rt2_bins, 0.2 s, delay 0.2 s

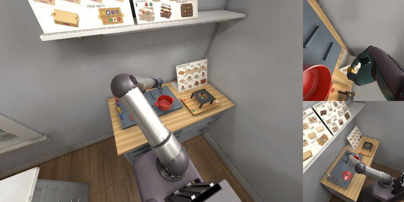R 617 -238 214, -13 -64 -76, 97 -23 3, 5, tips 17 33 124, 16 60 125, 7 45 63, -10 43 56, -22 42 51. Base. Camera 15 124 832, 60 -26 -76, -39 -92 0

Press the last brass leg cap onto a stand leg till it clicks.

0 106 99 126 128 127 125 255 128 128 128 128 128 128 128 128 128 128 128 128 128 128 128 128 128 128
